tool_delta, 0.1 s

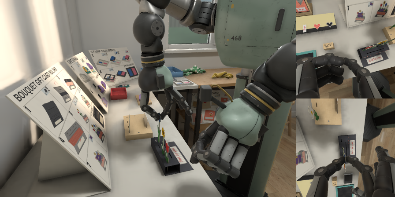R 31 215 441, 12 99 5, 96 -13 25, 0, tips 0 -9 144, 23 81 144, 0 5 146, -23 83 143. L 99 237 284, -58 81 6, 10 0 100, 0, tips 0 0 145, 23 -11 108, 0 -12 108, -23 -11 108. Base. Camera 355, 0 35 94, 100 1 0

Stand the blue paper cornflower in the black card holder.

R495499506500499500501t500507497i500498501m500488494r500498501 L500500500t500500500i500500500m500500500r500500500 B500500500
